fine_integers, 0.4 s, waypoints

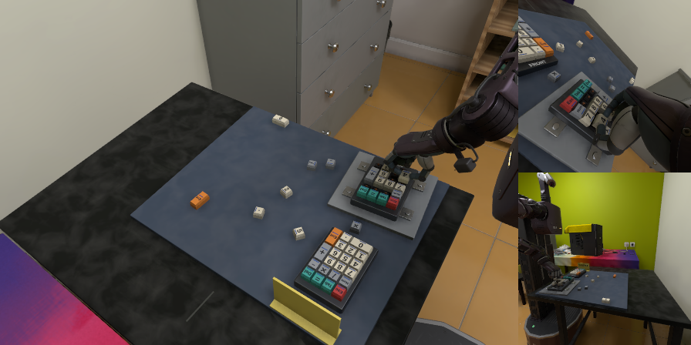R 249 -232 70, 0 0 -100, 100 6 0, 7, tips 14 24 91, 15 51 92, 5 36 58, -8 35 51, -18 34 46. Base. Camera 152 353 665, 43 -54 -72, -82 -56 -6
24936,-23152,7026,-21550,-22818,13,682,1431,2444,9069,1486,5127,9211,545,3645,5792,-820,3462,5130,-1809,3383,4647,0,0,0

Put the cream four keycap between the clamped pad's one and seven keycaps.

25071,-23269,6895,-21582,-22780,17,298,1419,2702,8937,1585,4851,9084,545,3646,5784,-824,3467,5124,-1790,3390,4644,3,0,0
